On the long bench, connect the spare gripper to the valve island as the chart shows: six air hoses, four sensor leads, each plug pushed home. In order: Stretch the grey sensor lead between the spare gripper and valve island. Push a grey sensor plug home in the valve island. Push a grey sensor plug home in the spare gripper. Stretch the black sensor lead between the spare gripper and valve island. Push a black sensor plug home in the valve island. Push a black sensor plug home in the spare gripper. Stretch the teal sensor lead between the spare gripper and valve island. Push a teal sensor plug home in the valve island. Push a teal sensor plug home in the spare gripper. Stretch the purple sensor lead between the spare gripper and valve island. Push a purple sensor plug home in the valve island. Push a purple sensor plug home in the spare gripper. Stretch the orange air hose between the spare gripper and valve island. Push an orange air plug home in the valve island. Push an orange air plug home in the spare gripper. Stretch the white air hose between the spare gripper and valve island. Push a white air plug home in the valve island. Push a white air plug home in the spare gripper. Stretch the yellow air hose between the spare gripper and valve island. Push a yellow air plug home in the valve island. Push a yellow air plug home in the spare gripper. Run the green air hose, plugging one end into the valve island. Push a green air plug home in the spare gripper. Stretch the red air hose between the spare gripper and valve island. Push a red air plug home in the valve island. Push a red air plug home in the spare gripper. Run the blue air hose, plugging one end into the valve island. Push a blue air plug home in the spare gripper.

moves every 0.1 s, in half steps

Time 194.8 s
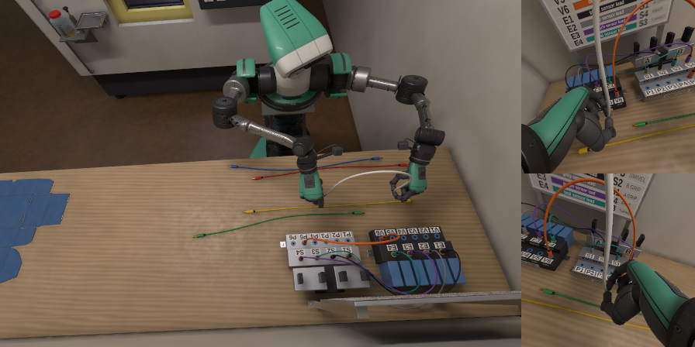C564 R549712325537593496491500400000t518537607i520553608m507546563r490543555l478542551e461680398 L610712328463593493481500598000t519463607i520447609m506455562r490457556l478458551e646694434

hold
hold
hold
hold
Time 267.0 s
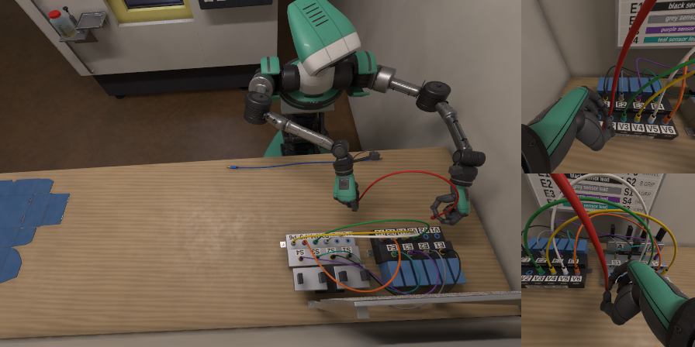C564 R580718321550585483469498405000t518537607i520553608m507546562r490543555l478542551e490678400 L641718305451583474456502590000t517461607i519447608m506455562r490457556l478458551e664696425

R513520479493528483500 L516522452488460518500t503479486i504519486e489506485
R509522475494530485500 L509524459488460518500t504478484i505521484e492500492
R503524471494530485500 L503524466488458518500
R502520473494528485500 L501520471488460518500
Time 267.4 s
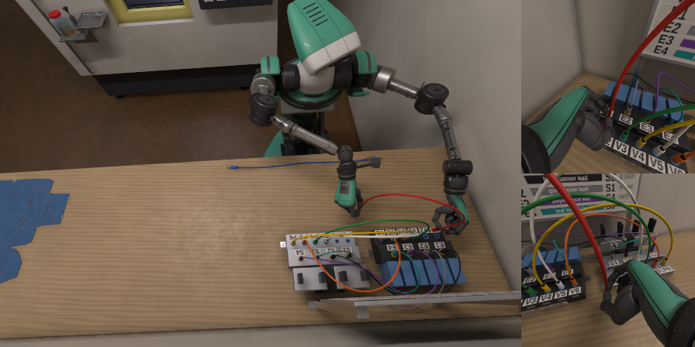C564 R581722315554578469451499413000t518537607i520553608m507546562r490543555l478542551e496680399 L643723296451574454432501574000t517461607i519447608m506455562r490457556l478458551e662697423

R499516483496518491500 L499514483492474512500
Lt504479485i505519485
Lt503483489i504516489m500500499r500499499l500500499
Lt502487492i503512492
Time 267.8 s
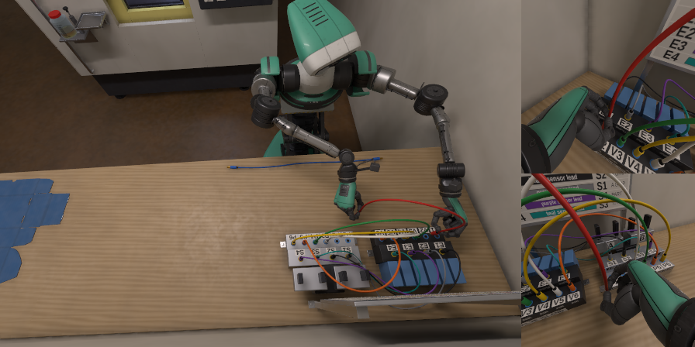C564 R582723314554576465446500416000t518537607i520553608m507546562r490543555l478542551e498681398 L643724295452571448427500568000t517462607i519447609m506455562r490457555l478458550e662697422

Lt502489493i503511493
Li502511493
L499498498m500500501l501500501
L497498499
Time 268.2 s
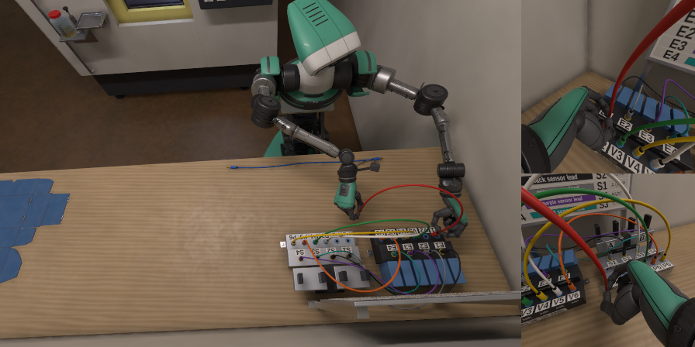C564 R582723314554576465446500416000t518537607i520553608m507546562r490543555l478542551e498681398 L643724294452571448427500568000t518462607i520447609m506455562r490456555l478458550e662697422

hold
hold
hold
hold
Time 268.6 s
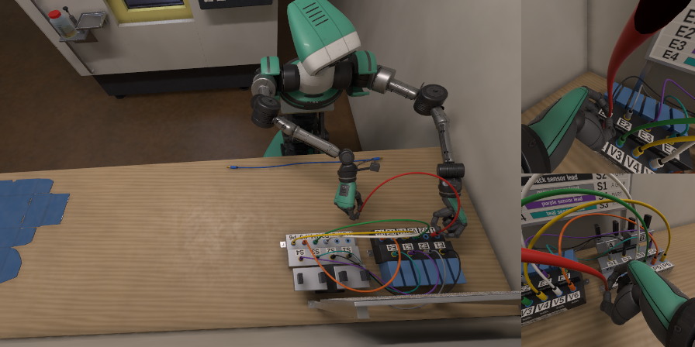C564 R582723314554576465446500416000t518537607i520553608m507546562r490543555l478542551e498681398 L643724294452571448427500568000t518462607i521447609m506455562r490456555l478458551e661697421

hold
hold
hold
L497510503
